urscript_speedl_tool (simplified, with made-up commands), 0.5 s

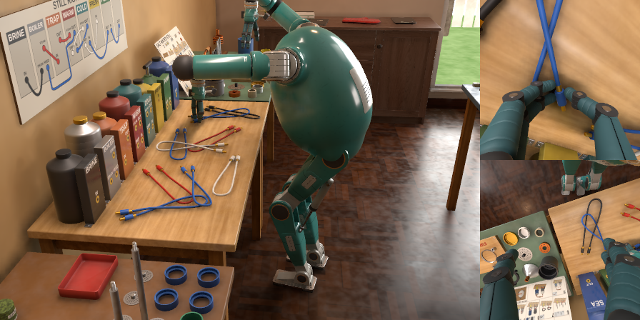R 42 521 2200, 0 100 0, -37 0 -93, 126, tips 0 -75 146, 12 74 147, -12 74 147. L -197 803 1992, -4 100 -6, 34 -5 -94, 12, tips 0 15 145, 12 -15 146, -12 -13 147. Base. Camera 821, -1 45 89, 100 2 0

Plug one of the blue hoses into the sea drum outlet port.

right: speedl(in_tool([0.000, 0.000, 0.000, 0.00, 0.00, 0.00]), a=5)
right: rq_move(0)
right: set_thumb([0.000, 0.000, 0.000])
right: set_index([0.000, 0.000, 0.000])
right: set_middle([0.000, 0.000, 0.000])
left: speedl(in_tool([0.000, 0.000, 0.000, 0.00, 0.00, 0.00]), a=5)
left: rq_move(255)
left: set_thumb([0.000, -0.023, -0.011])
left: set_index([0.000, 0.016, -0.007])
left: set_middle([0.000, 0.018, -0.010])
set_base([0.000, 0.000, 0.000])
